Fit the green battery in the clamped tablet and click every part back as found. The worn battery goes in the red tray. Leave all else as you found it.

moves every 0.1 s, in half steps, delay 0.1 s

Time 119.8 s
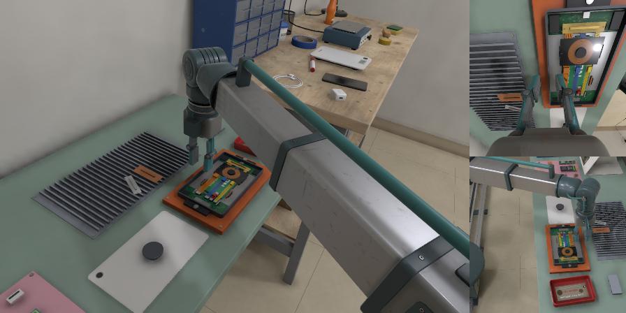C536 R487612400501600500586499448035e500557379

R367500488
R378504490
R397510492
R433520496
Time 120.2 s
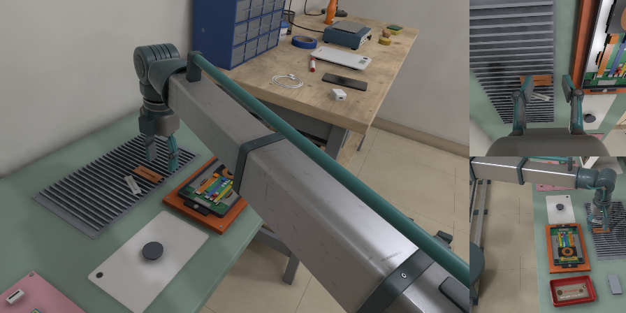C536 R466613399501600500586499448052e481558379

R464526498
R490522500
hold
hold
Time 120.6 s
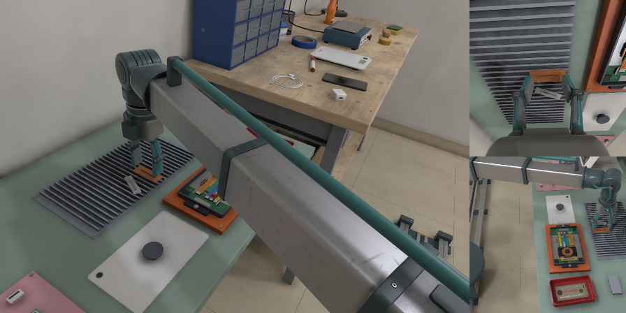C536 R462616398501600500586499449052e477561379

hold
hold
R500508500
R500516500
R500522500
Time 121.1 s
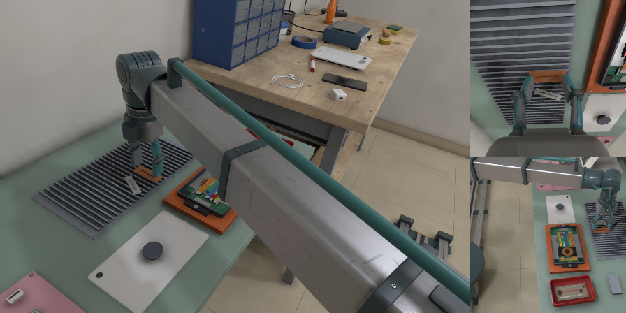C536 R462617398500600500586500449052e477562379

R500520500
R500514500
hold
hold
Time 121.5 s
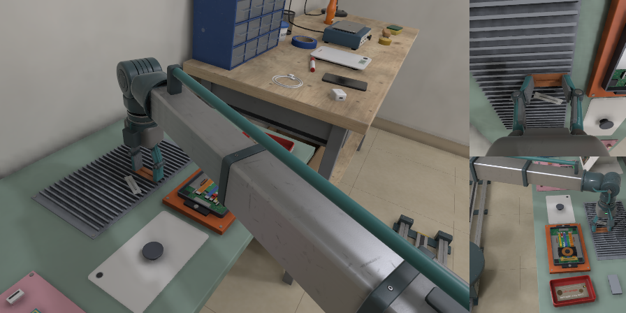C536 R462620398500600500586500449052e477564379

R500502500500500500480
hold
hold
hold
hold
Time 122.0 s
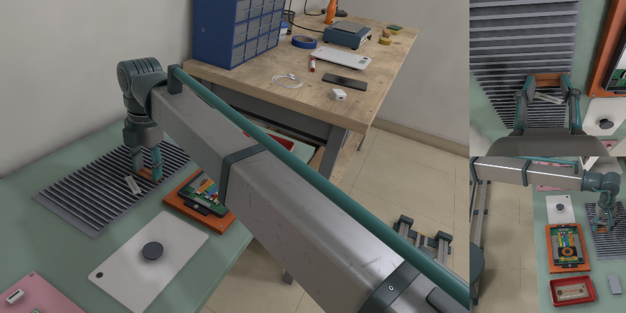C536 R462620398500600500586500449043e477564379

hold
hold
hold
R500498500
R500484500
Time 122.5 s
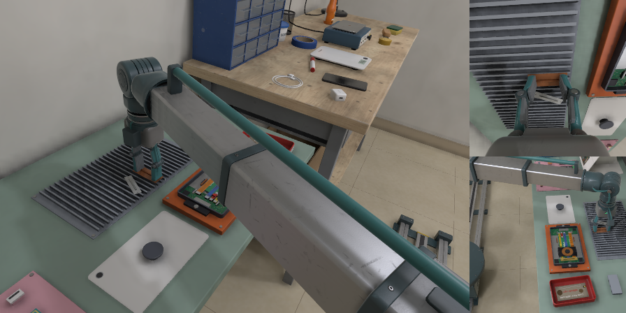C536 R462620398500600500586500449043e477564379

R512468496
R539454490
R575458481
R606474474
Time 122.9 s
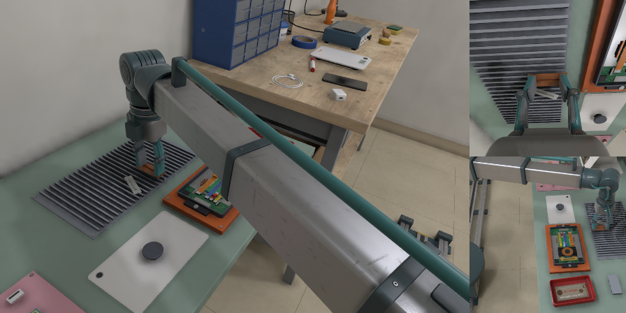C536 R467614397500600500586500448043e482559377

R627488469
R637496465
R635500466
R626502467
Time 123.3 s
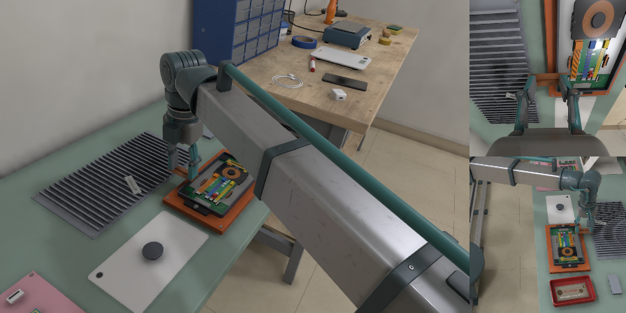C536 R489612392500600500586500449043e503557371

R599508474
R566518483
R533520491
R513516498
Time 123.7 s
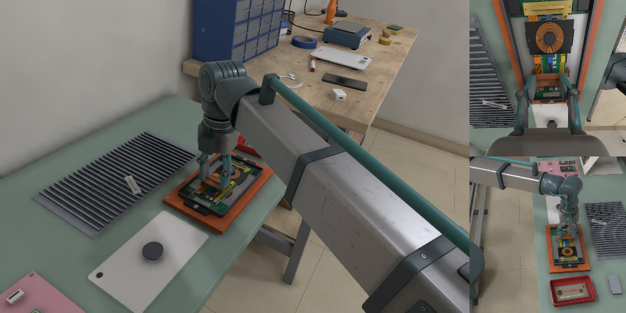C536 R503614388500600500586500448043e515560367

hold
hold
hold
R500504500
R500510500
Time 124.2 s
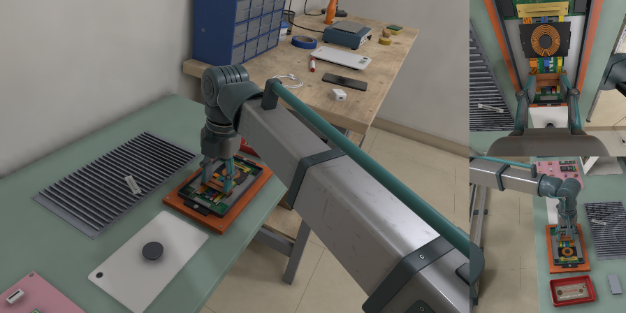C536 R503615388500600500586500449043e515560367

R500514500
R500516500
R500518500
R500520500
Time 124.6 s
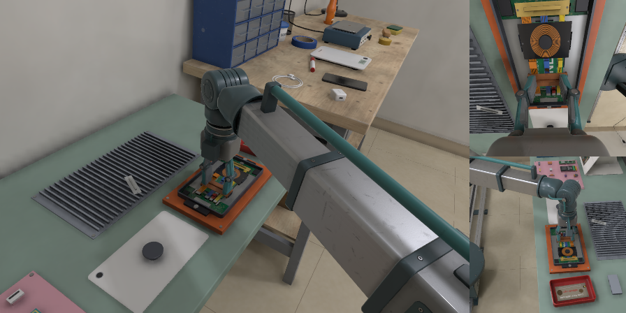C536 R503617388500600500586500449043e515562367

R500522500
R500520500
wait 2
R500510500
R500502500500500500510
